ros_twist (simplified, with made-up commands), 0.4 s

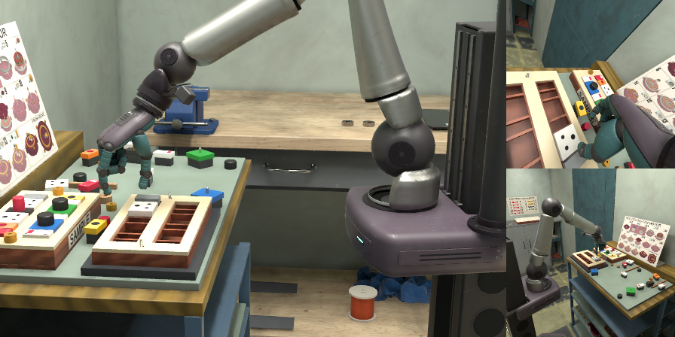R 569 4 102, -1 0 -100, 92 39 -1, 33, tips 15 14 124, 15 80 125, 6 44 74, -10 41 65, -21 39 59. Base. Camera 510 1387 547, -12 -95 -29, -99 12 0

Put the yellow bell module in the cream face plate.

twist: {linear: {x: 0.091, y: 0.071, z: -0.063}, angular: {x: -0.01, y: -0.01, z: 1.37}}
gripper: {position: 0.033}
thumb: {thumb_x: 0.000, thumb_y: 0.000, thumb_z: 0.000}
index: {index_x: 0.000, index_y: 0.000, index_z: 0.000}
middle: {middle_x: 0.000, middle_y: 0.000, middle_z: 0.000}
ring: {ring_x: 0.000, ring_y: 0.000, ring_z: 0.000}
little: {little_x: -0.001, little_y: -0.001, little_z: 0.002}
cmd_vel: {linear: {x: 0.000, y: 0.000}, angular: {z: 0.000}}
